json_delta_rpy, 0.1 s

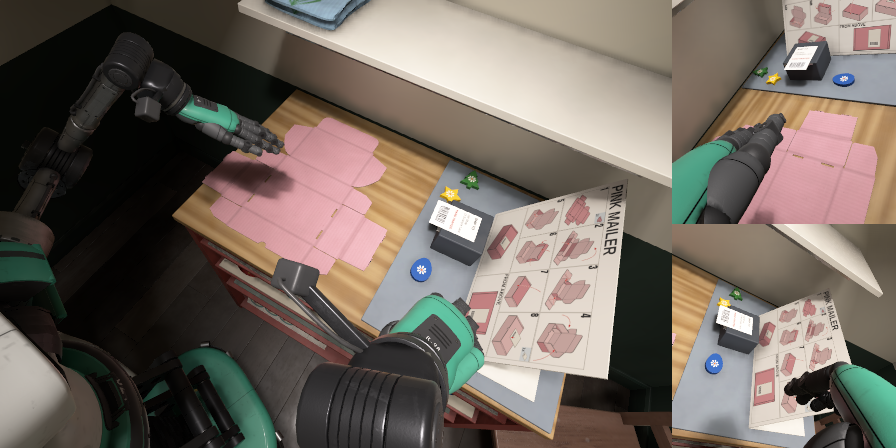R 472 -219 1235, 0 0 -100, 100 0 0, 96, tips 15 -12 123, 21 106 124, 4 106 125, -13 107 122, -28 104 102. L 471 233 1116, -13 -19 -97, -93 35 6, 29, tips 56 -104 74, 26 -141 100, 5 -154 102, -18 -145 98, -40 -122 86. Base. Camera 343 -215 1640, 35 36 -87, 78 -62 6

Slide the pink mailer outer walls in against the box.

{"left": {"position": {"x": 2.7, "y": 5.3, "z": -13.6}, "rotation": {"roll": -1.3, "pitch": -0.4, "yaw": -1.9}, "little": {"little_x": 0.3, "little_y": 0.3, "little_z": 1.6}}}
